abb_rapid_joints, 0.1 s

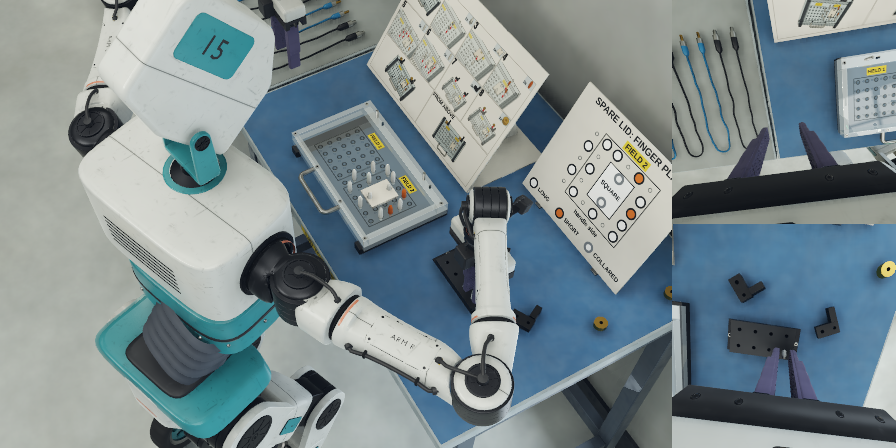R joints 91 86 -84 124 -86 96 -121, 339 -382 44, 0 0 -100, -36 -93 0, 18. L joints 102 41 -86 84 -82 103 -157, 514 241 128, 0 0 -100, -36 -93 0, 56. Torso joints 291. Base. Camera -398 -762 1402, 41 40 -82, 66 -75 -4
T_ROB_R: MoveAbsJ [91.5,86.0,-84.0,123.9,-86.0,96.2,-120.9], vmax, fine, tool0;
T_ROB_R: g_MoveTo 17.5;
T_ROB_L: MoveAbsJ [102.1,41.2,-86.2,84.1,-81.9,102.6,-157.1], vmax, fine, tool0;
T_ROB_L: g_MoveTo 55.5;
Set_torso [291.3];
Set_base [0.0,0.0,0.0];

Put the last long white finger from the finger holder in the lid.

T_ROB_R: MoveAbsJ [91.5,86.1,-83.9,123.7,-85.8,96.2,-121.0], vmax, fine, tool0;
T_ROB_R: g_MoveTo 0.0;
